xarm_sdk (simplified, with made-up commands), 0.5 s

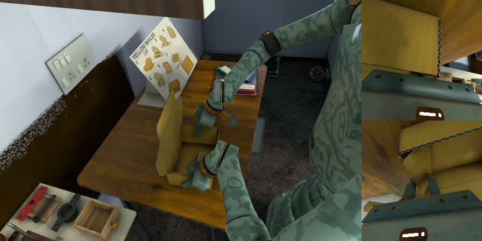R 527 -53 59, 47 12 -87, -12 99 7, 29. L 508 152 26, 62 8 -78, -12 99 1, 9. Base. Camera 295 527 730, 32 -64 -70, -93 -33 -13
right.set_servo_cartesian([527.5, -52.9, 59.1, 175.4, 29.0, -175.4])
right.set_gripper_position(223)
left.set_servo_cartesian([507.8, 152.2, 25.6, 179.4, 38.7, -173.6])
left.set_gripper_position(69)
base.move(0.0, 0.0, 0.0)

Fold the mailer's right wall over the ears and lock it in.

right.set_servo_cartesian([537.4, -56.1, 35.4, 180.6, 40.3, -172.5])
right.set_gripper_position(0)
left.set_servo_cartesian([508.5, 151.5, 15.1, 179.4, 40.4, -173.7])
left.set_gripper_position(0)
base.move(-0.1, 0.0, 0.0)
